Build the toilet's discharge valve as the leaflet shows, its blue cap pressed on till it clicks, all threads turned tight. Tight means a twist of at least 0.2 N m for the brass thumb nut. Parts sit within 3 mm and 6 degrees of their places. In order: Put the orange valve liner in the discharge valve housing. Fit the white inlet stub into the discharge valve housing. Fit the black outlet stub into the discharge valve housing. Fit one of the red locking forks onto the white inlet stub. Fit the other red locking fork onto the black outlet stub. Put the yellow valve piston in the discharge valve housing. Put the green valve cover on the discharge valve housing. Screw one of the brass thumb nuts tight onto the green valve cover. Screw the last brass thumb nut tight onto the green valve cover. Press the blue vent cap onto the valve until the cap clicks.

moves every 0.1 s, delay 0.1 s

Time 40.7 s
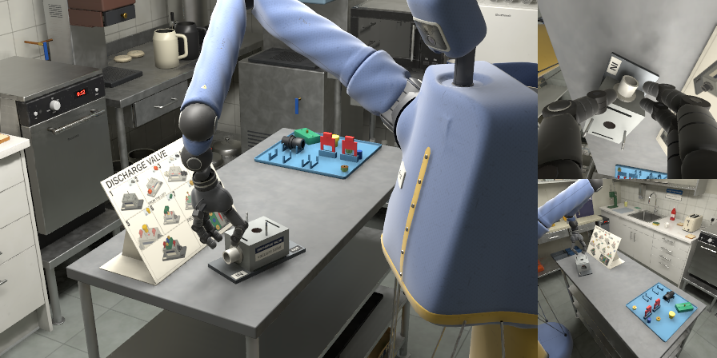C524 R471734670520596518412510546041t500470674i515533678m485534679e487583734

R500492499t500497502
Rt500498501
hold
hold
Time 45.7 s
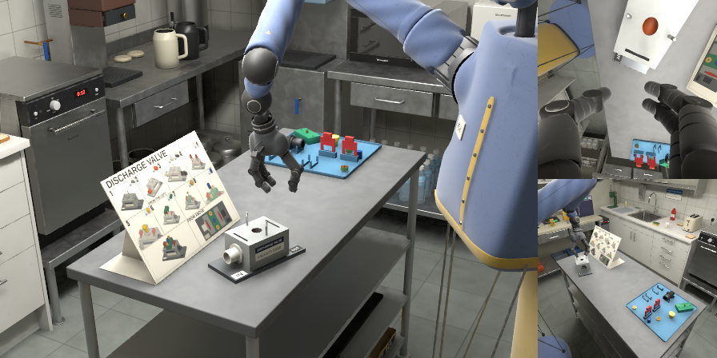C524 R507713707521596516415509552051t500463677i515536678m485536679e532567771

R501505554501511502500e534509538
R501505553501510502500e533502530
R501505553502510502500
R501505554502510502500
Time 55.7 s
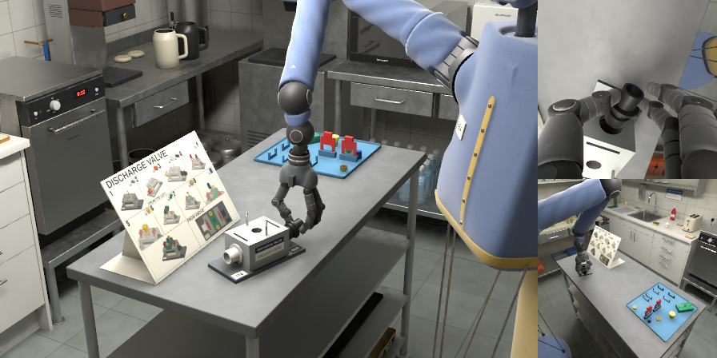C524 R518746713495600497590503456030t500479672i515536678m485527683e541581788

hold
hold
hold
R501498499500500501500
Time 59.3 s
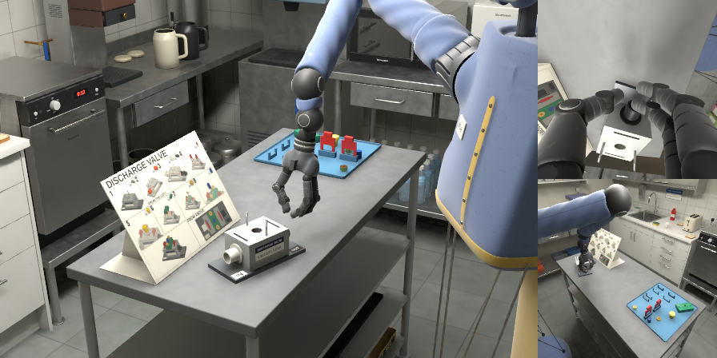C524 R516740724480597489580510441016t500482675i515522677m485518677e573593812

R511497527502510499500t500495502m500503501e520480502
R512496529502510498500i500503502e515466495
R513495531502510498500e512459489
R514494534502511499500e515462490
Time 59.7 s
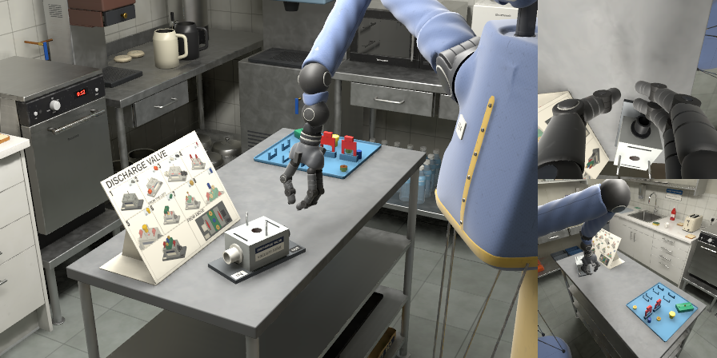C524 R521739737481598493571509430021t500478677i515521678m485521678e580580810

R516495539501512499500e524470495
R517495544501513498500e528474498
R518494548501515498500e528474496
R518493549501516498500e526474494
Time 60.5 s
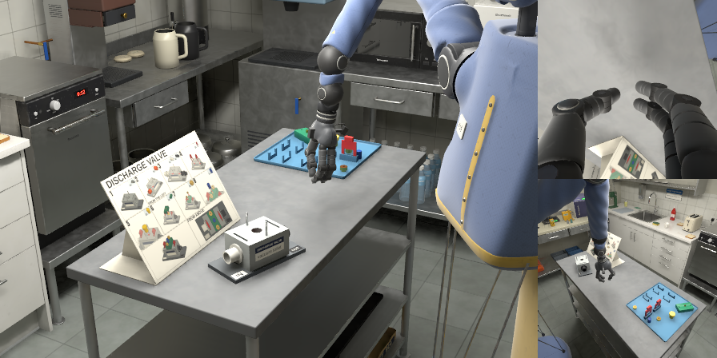C524 R537734778485599503535508407021t500477677i515521678m485521678e601556804

R519493551501516498500
R519493551501516497500e512488494
R518494550501515497500e508491495
R518494550500515498500e509494497
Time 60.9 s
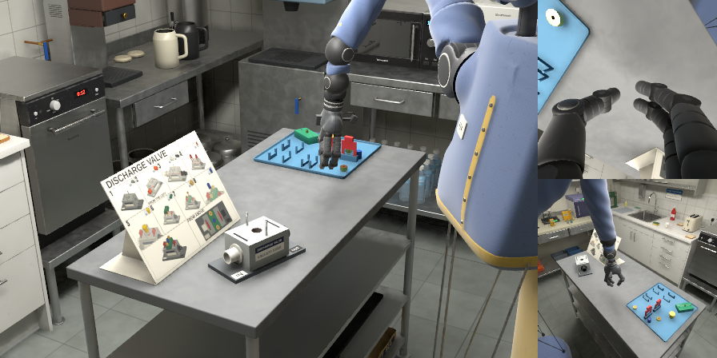C524 R546732800490599506512507401021t500477677i515521678m485521678e608550801

R519494550500516498500
R519493551500516497500
R519493551500516497500
R518494550500516498500
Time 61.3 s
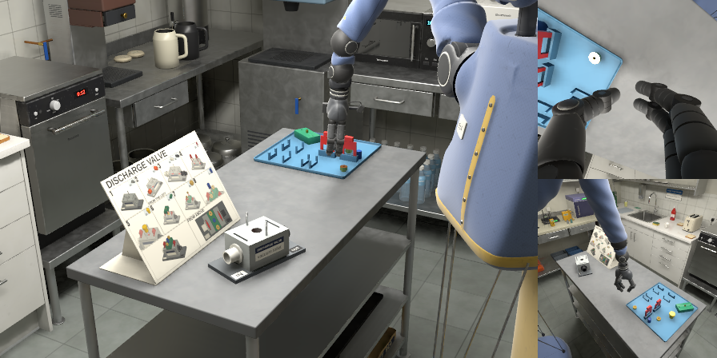C524 R555730823495600507489506401021t500477677i515521678m485521678e613548800

R518494550500516498500
R519494551500516497500
R519493551500517497500
R518493550500517498500e500511508
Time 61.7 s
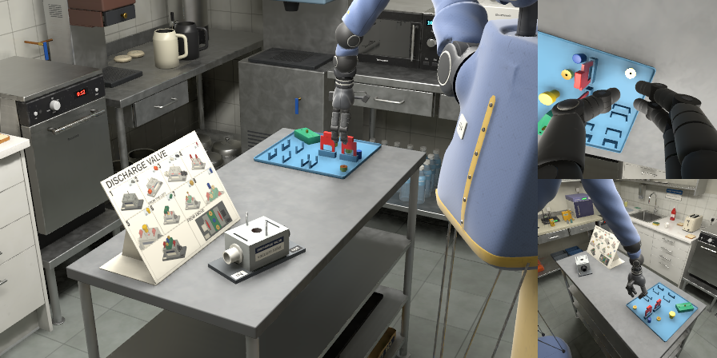C524 R563728845500600506465505406021t500477677i515521678m485521678e616549802

R518494548500515499500e498512508
R515499538500510499500e498515510
R508509519500505499500
R503514505
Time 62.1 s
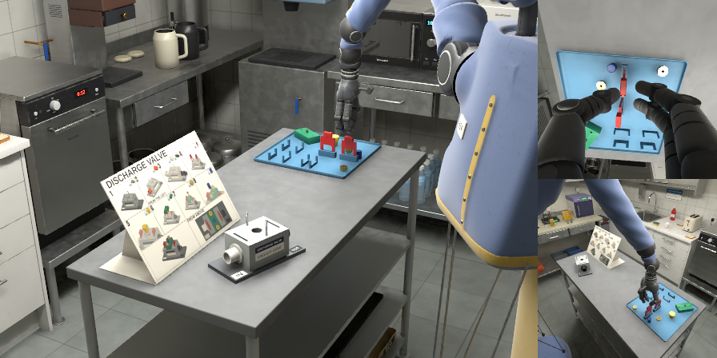C524 R569728861502600504451505413021t500477677i515521678m485521678e616553805

R501509498
hold
R501498498
hold
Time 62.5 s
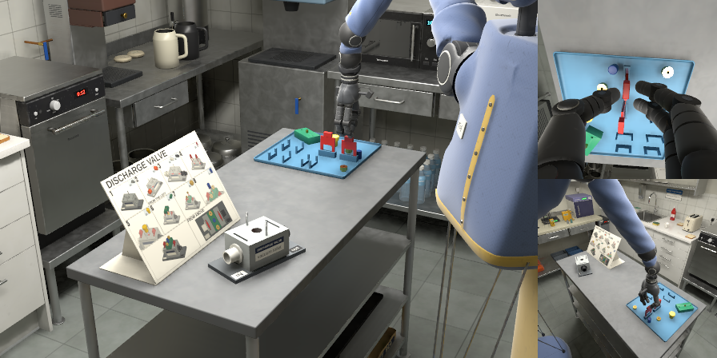C524 R569731861502600505450505413021t500477677i515521678m485521678e616555806

hold
R501505501
R501511502
R501514501
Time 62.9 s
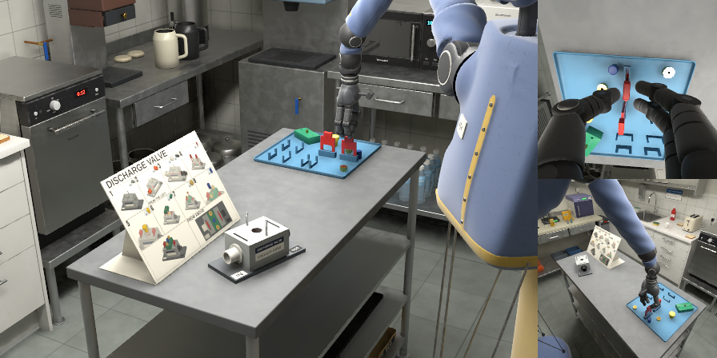C524 R569734861502600505451505413021t500477677i515521678m485521678e615557807

R501511500
R502506499
hold
hold
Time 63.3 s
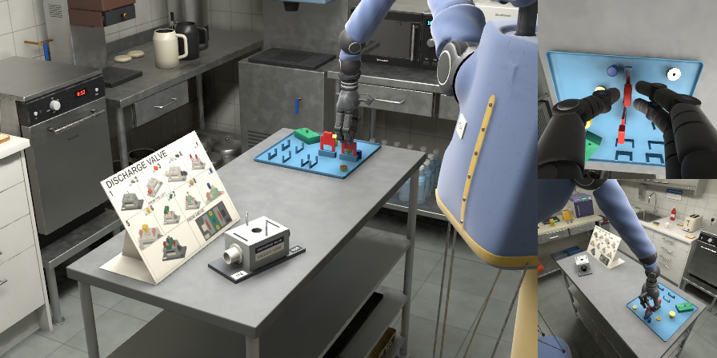C524 R570737861502600505451505413021t500477677i515521678m485521678e615560809

hold
hold
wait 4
Rt500505500i500495500m500496500
hold
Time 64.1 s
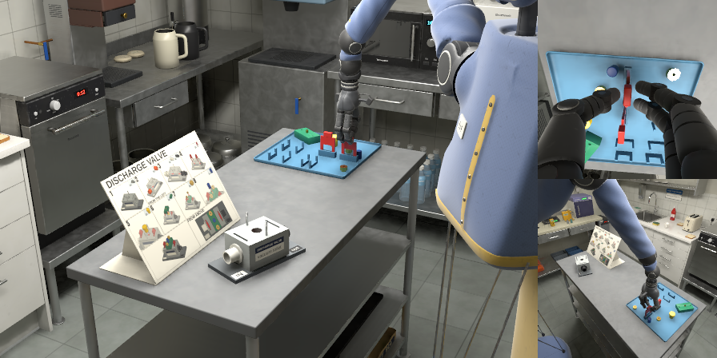C524 R570737861502600505451505413021t500477677i515521678m485521678e615560809

Rt500505500i500495500m500496500
Rt500505500i500495500m500496500
Rt500505500i500495500m500496500
Rt500505500i500495500m500496500
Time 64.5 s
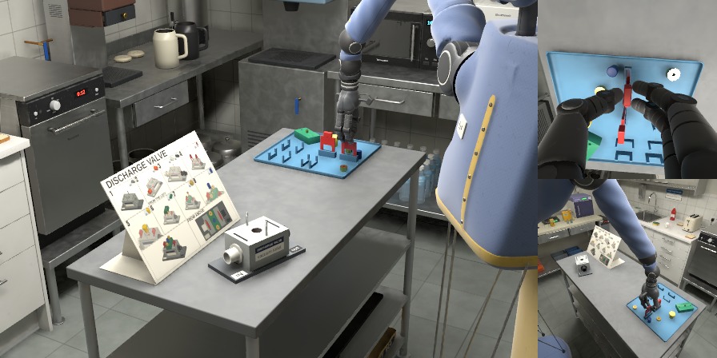C524 R570737861502600505451505413010t500483677i515516678m485516678e615560809

Rt500504498i500497498m500498499
Rt500511495i500492496m500493497
Rt500517492i500487494m500488495
Rt500519491i500485494m500486494
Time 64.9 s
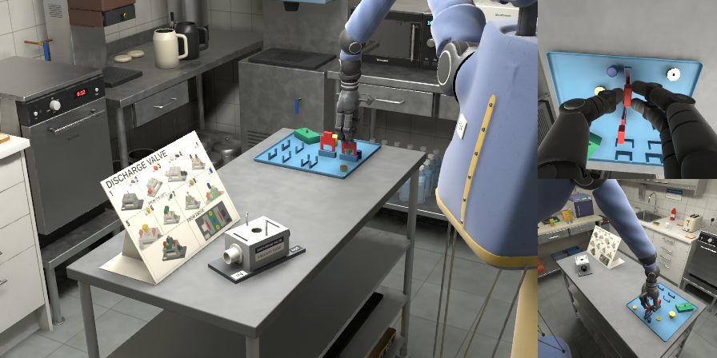C524 R570737861502600505451505413007t500485676i515515678m485515678e615560809

R501492499i500485494
R501481499m500486494
R499473494
R496471485
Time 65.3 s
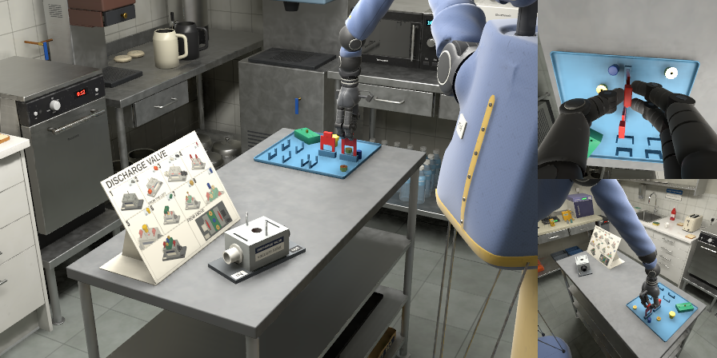C524 R569733861502600505451505413006t500486676i515515678m485515677e615558807

R490477473500501500500
R483484461500502500500
R479490452499503500500
R479490451e493495496
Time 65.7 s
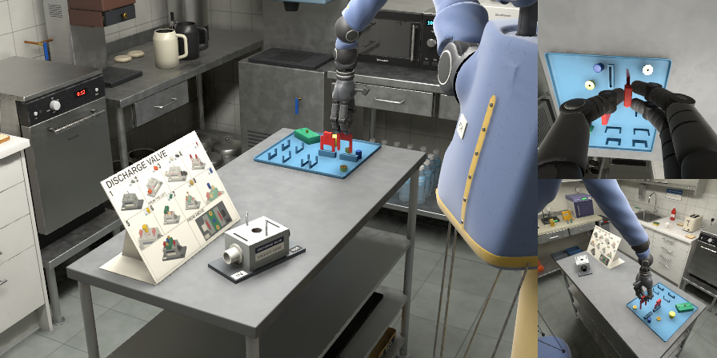C524 R562724846502600505448505415006t500486676i515515678m485515677e617549802

R479490450499502500500e492495496
R479489449499503500500e493497497
R479489449499503500500
R479488450499503501500
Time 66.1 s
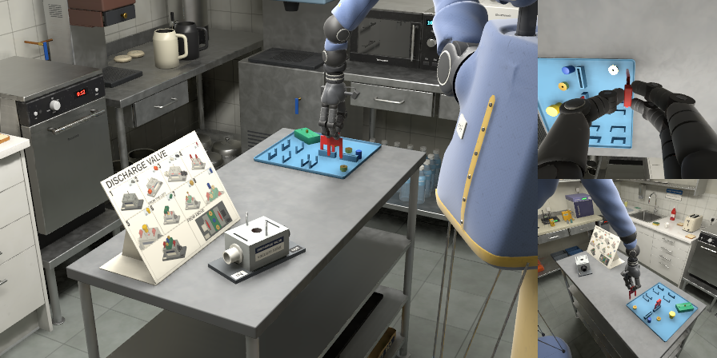C524 R552720824502600505445505417006t500486676i515515678m485515677e614545799

R479489451
R479489451499502500500e488502499
R479489451499503500500e485502499
R479489450499503500500e485503500
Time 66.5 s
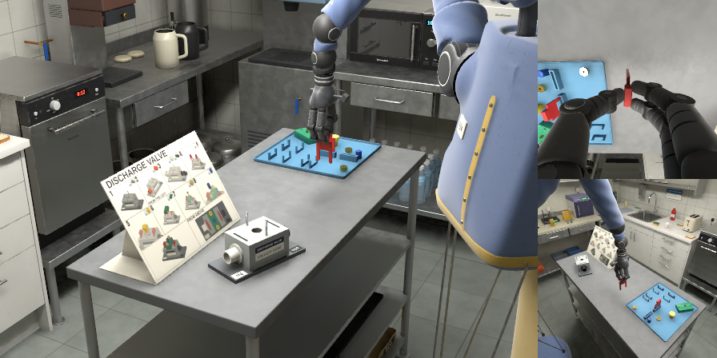C524 R541716804502600504442504419006t500486676i515514678m485515677e610544797

R479489450499502500500e484504501
R480490450499502500500e482505500
R480489451499503501500e480505499
R480489451499503501500
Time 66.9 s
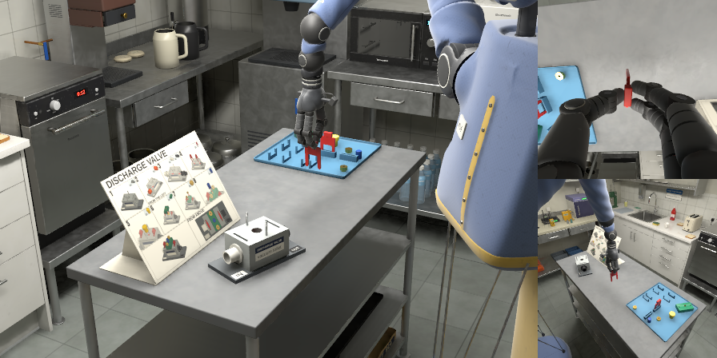C524 R531712782501600504439504421006t500486676i515514678m485515677e602544796

R479489450499502500500
R479490450499502500500
R479489450499503501500e471503492
R479489450499503501500e469499488
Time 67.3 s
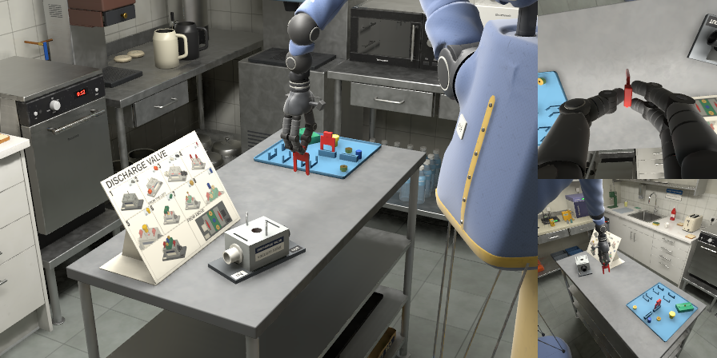C524 R520708761501600503436503424006t500486676i515514678m485515677e590545793

R479489450499502500500e467499486
R479489450499502500500e467498483
R480489451499503501500e468496481
R479489451e470505489
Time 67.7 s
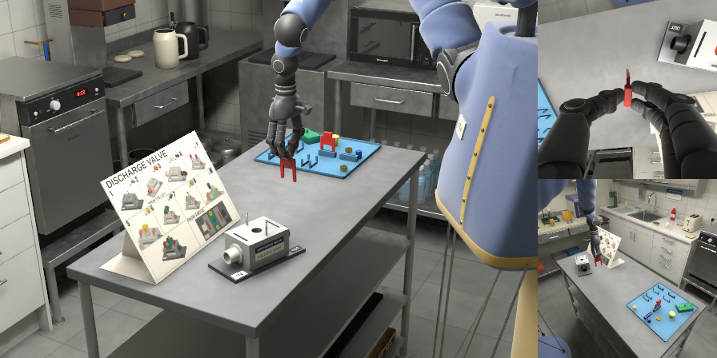C524 R510704740501600503433503426006t500486676i515514678m485515677e574542784

R479488451499502501500e470512493
R479489451499503500500e469516495
R479490451499503500500e467514490
R479492450499503501500e466515489
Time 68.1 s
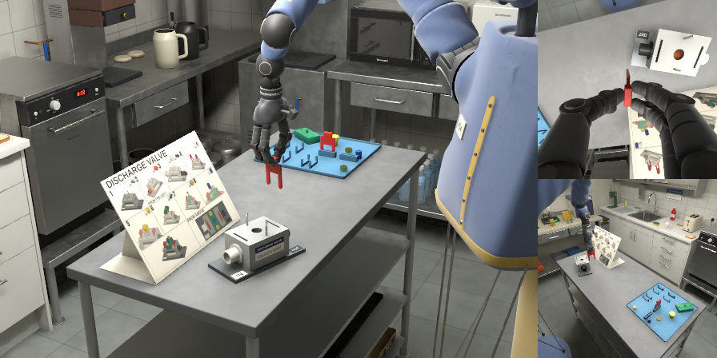C524 R500700719501600503430502429006t500486676i515514678m485515677e560546779

R479494449499502501500e465514485
R479498450499502501500e462518483
R479505451499503501500e461520481
R479512452499503501500e460516473
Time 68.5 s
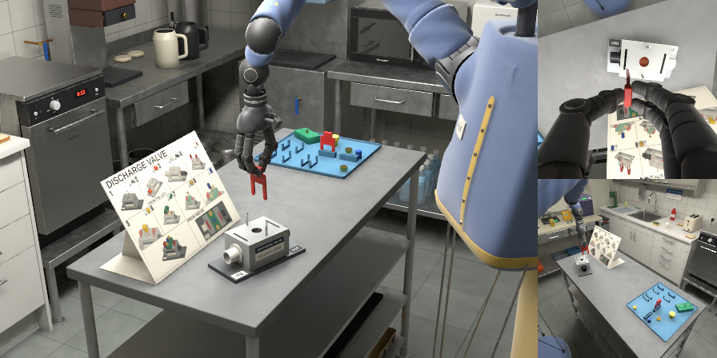C524 R489700698500600502427501431006t500486676i515514678m485515677e542552769

R481518455498502501500
R482522459499502501500
R487523469499502501500e468520478
R494522482e477529498
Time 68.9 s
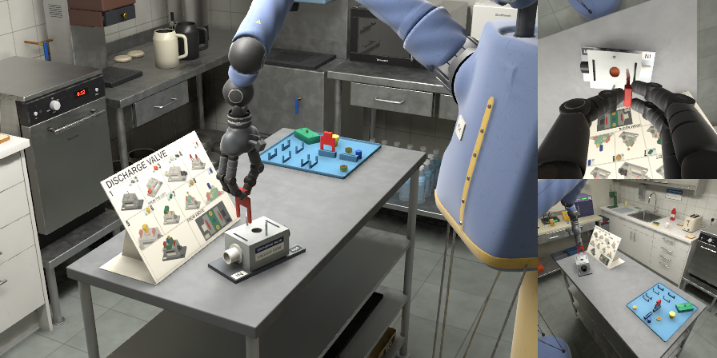C524 R481710681500600502425501434006t500486676i515514678m485515677e526557755

R499515494e487527509
R501507500
hold
hold
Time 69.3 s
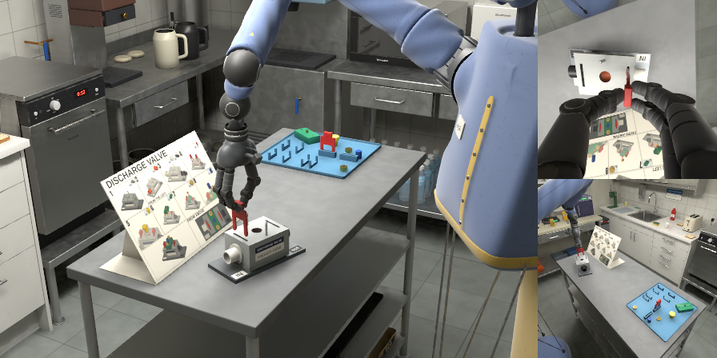C524 R480714680499600501425500434006t500486676i515514678m485515677e523563757

hold
hold
R502503499499501501500
R503508499499501502500
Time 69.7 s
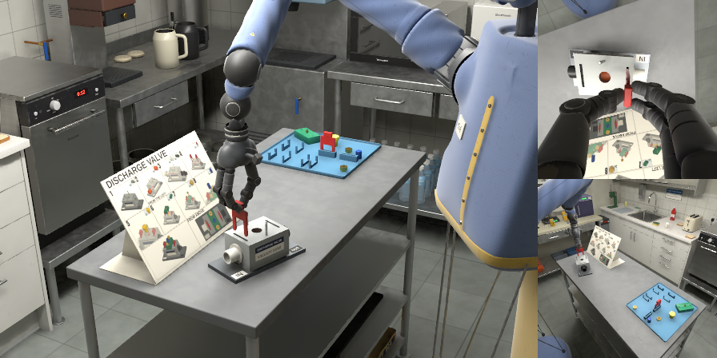C524 R480715679498600500425499434006t500486676i515514678m485515677e523564757

R503510499499501502500
R502511499
R501514499
R501517499
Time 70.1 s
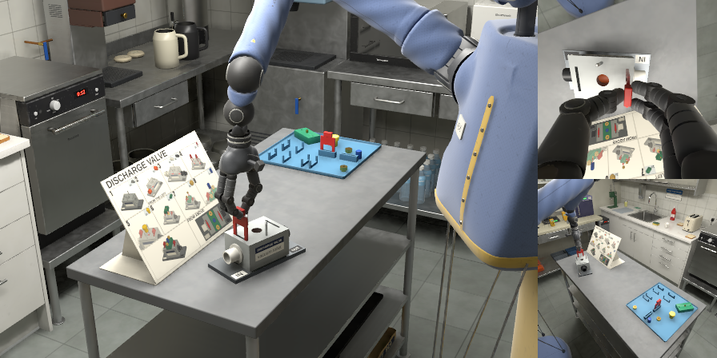C524 R480721679497600499424497435006t500486676i515514678m485515677e521567757

R501519499
R501520499
R502519499
R502516500
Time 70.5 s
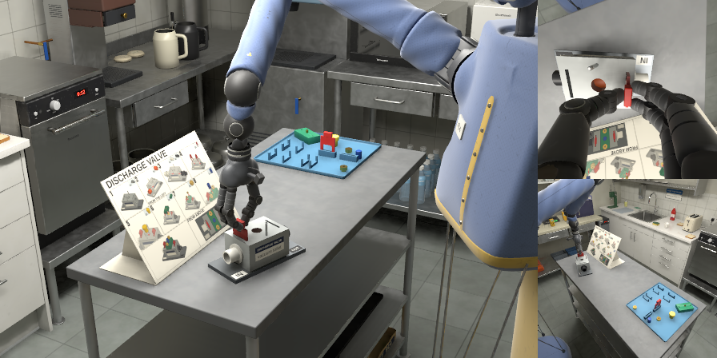C524 R480730679497600500424497435006t500486676i515515678m485515677e517572756

R501512500
R501508499
R501503498
hold
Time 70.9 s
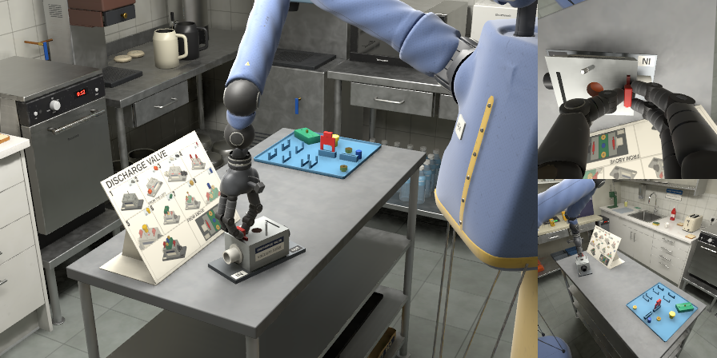C524 R480734679497600500424497435006t500486676i515514678m485515677e515575755

hold
hold
R501499499
hold
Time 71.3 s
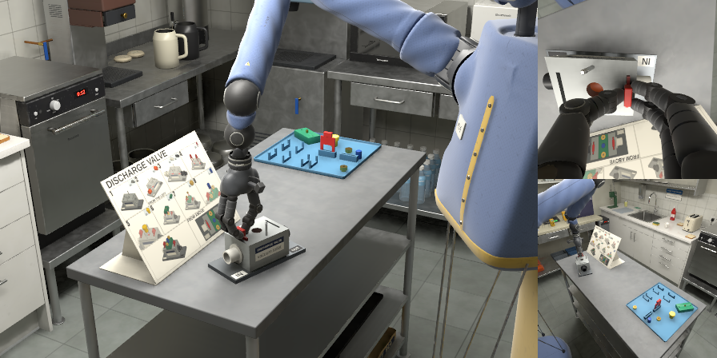C524 R480734679497600499424497435006t500486676i515515678m485515677e515575755

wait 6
Rt500512495i500489496m500490496
Rt500504499i500497499m500497499
R502500500t500499500i500501500m500501500
Rt500498500i500502500m500502500
Rt500497500i500503500m500503500
R501499499t500495500i500504500m500504500
Rt500494500i500504500m500505500
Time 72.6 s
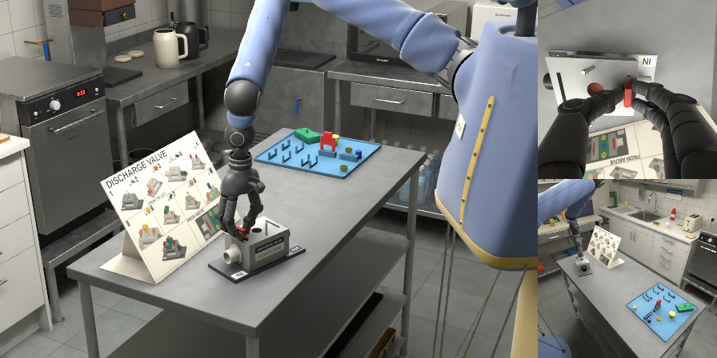C524 R480734679497600499424497435012t500483676i515517678m485518678e515575755

Rm500502500
hold
hold
hold
